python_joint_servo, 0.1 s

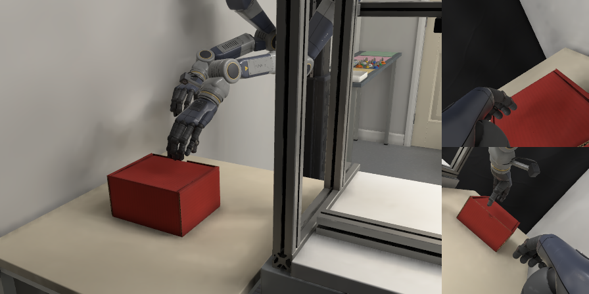R joints 10 -44 18 118 71 -37 -72, 311 -245 155, 38 7 -92, 91 16 39, 74, tips 15 2 124, 21 91 126, 4 92 125, -13 92 121, -27 92 108. L joints -61 38 51 64 -39 -43 24, 591 -71 158, 18 -13 -98, -98 -1 -18, 80, tips 15 1 124, 21 -94 125, 4 -94 125, -12 -94 122, -27 -95 107. Torso joints 742. Base. Camera 1452 559 549, -81 -49 -34, -51 86 -3
right.servo_j([0.170, -0.765, 0.307, 2.054, 1.237, -0.639, -1.265])
right.gripper.move(0.074)
right.move_thumb(0.015, 0.002, 0.124)
right.move_index(0.021, 0.091, 0.126)
right.move_middle(0.004, 0.092, 0.125)
right.move_ring(-0.013, 0.092, 0.121)
right.move_little(-0.027, 0.092, 0.108)
left.servo_j([-1.067, 0.668, 0.885, 1.113, -0.688, -0.755, 0.426])
left.gripper.move(0.080)
left.move_thumb(0.015, 0.001, 0.124)
left.move_index(0.021, -0.094, 0.125)
left.move_middle(0.004, -0.094, 0.125)
left.move_ring(-0.012, -0.094, 0.122)
left.move_little(-0.027, -0.095, 0.107)
torso.move(0.742)
base.move(0.000, 0.000, 0.000)

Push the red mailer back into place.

right.servo_j([0.170, -0.766, 0.307, 2.054, 1.238, -0.639, -1.265])
right.move_thumb(0.015, 0.003, 0.124)
right.move_middle(0.004, 0.091, 0.125)
right.move_ring(-0.013, 0.091, 0.121)
right.move_little(-0.027, 0.093, 0.108)
left.servo_j([-1.003, 0.658, 0.902, 1.155, -0.536, -0.802, 0.297])
left.move_ring(-0.012, -0.095, 0.122)
left.move_little(-0.028, -0.096, 0.106)
